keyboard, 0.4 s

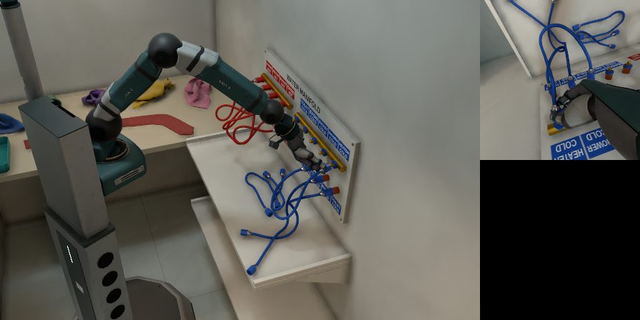R 255 934 1238, 83 29 -48, 1 85 53, 12, tips 19 43 123, 22 72 129, 1 68 128. Base. Camera 2046, 0 59 81, 100 0 0

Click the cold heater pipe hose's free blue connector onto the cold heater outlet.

> x12 thumb -9 6 -4 index 0 5 2 middle 0 -2 -3
